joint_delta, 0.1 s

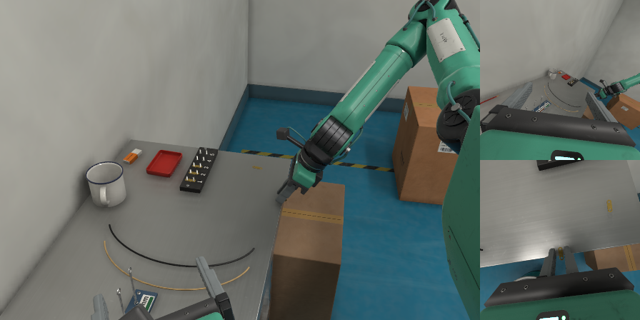R joints 38 102 -75 137 -144 45 73, 379 -463 15, 47 -7 -88, -18 -98 -1, 18. L joints 43 34 -22 120 -95 58 -6, 566 80 329, 36 -91 -19, -91 -39 12, 110. Torso joints 585. Camera 458 423 759, 2 -81 -59, -100 -3 0

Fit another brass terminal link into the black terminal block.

R500499500497500500500505
